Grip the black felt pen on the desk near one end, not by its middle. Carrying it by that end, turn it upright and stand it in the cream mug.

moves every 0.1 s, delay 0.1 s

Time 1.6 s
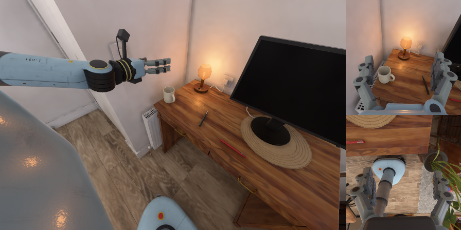C548 R620570266500600500570500429104e567538213 L483550368559517579581490442104e381512295

hold
L499500500500499499500
L498500503498497497500
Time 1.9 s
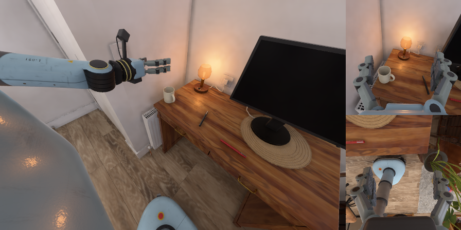C548 R620570266500600500570500429104e567538213 L483550368559517579581490442104e381512295

L495501507495494492500
L491504512491490487500
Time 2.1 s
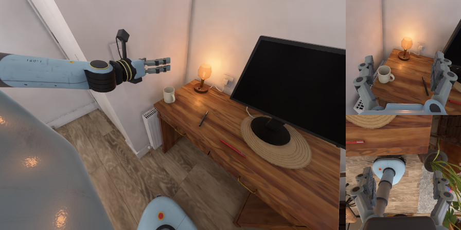C548 R620570266499600500570500429104e567538213 L483550369557517581582486445104e381513294

L488507515488486481500
L486509517486482475500
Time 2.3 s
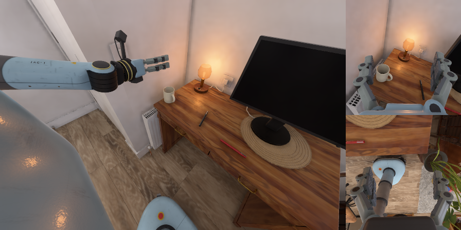C548 R620570266499600500570500429104e567538213 L481551372552517584584472454104e382515293

L484513518483479470500
L483518518481476465500
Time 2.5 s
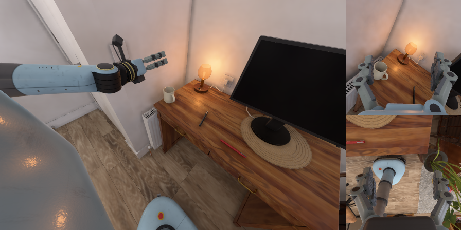C548 R620570266499600500570500429104e567538213 L478553376543517589582451470104e385520291

L484523516480473460500
L487529512479470455500
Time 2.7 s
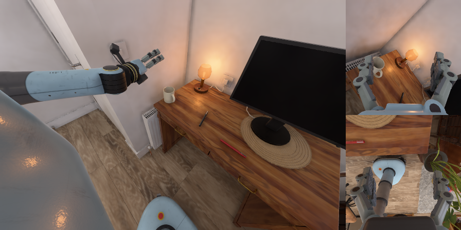C548 R620570266500600500570500429104e567538213 L474558380531521593568427493104e389525288

L491535507479467452500
L499541503478464449500
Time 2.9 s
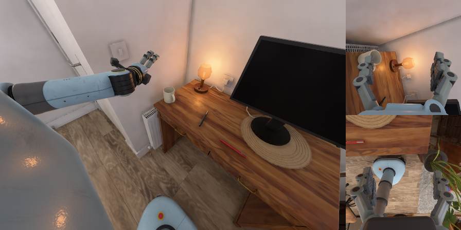C548 R620570266500600500570500429104e567538213 L471564382518527595538410519104e395533284

L511548500476460447500
L526553496474460452500
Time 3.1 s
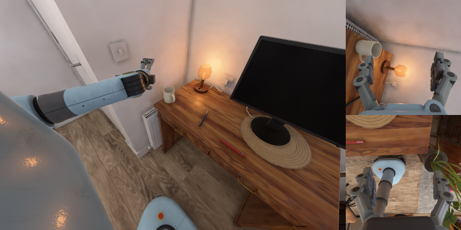C548 R620570266500600500570500429104e567538213 L472574383504539592494408539104e405540281

L540552493473466464500
L552544490472474475500
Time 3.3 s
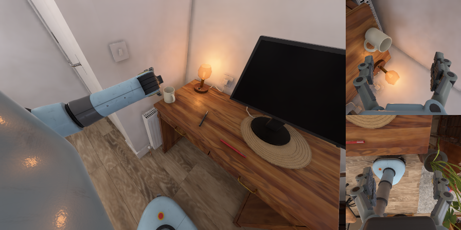C548 R620570266500600500570500429104e567538213 L478586382495556583452426547104e419547281

L561534485472481480500
L568524478472486482500
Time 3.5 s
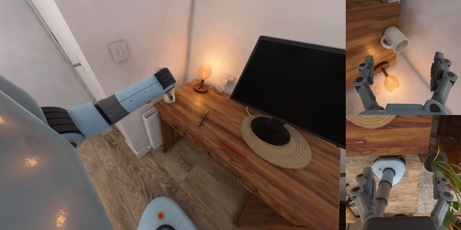C548 R620570266500600500570500429104e567538213 L490595380492573568433446550104e435550284

L572514473473489484500
L571504471475492486500
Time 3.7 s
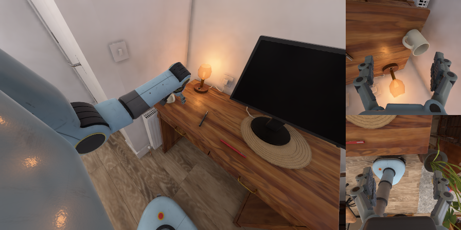C548 R620570266500600500570500429104e567538213 L505599374496586552422465552104e449550287

L566496470478495489500
L558491472481498491500
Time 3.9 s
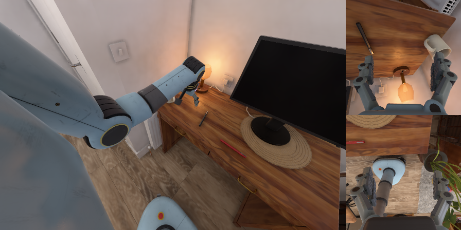C548 R620570266500600500570500429104e567538213 L520600368502593536416482552104e461548290

L548488475484500492500
L536489480487500494500
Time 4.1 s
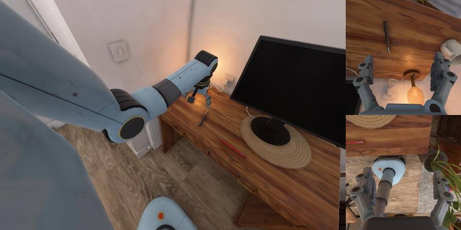C548 R620570266500600500570500429104e567538213 L533598362507597523415494552104e471545292

L524491486492500496500
L512495493496500498500
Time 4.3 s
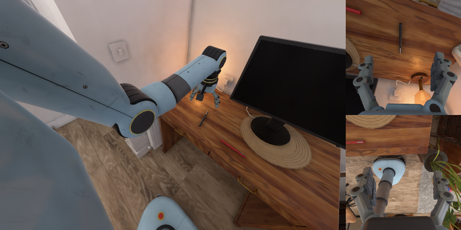C548 R620570266500600500570500429104e567538213 L540595358511598515415502552104e476543294

hold
hold
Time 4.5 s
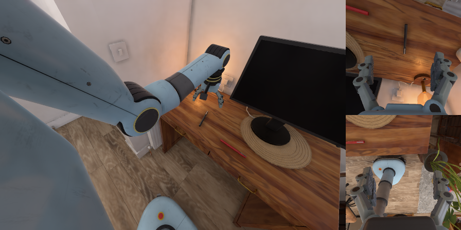C548 R620570266499600500570500429104e567538213 L542595357512598513415504552104e478542294

hold
hold
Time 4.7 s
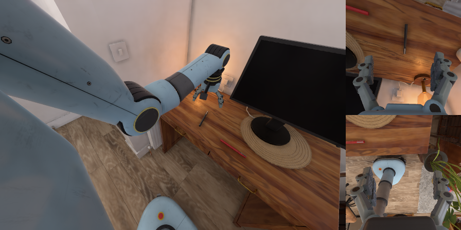C548 R620570266499600500570500429104e567538213 L542595357512598513415504552104e478542294

hold
L499499500
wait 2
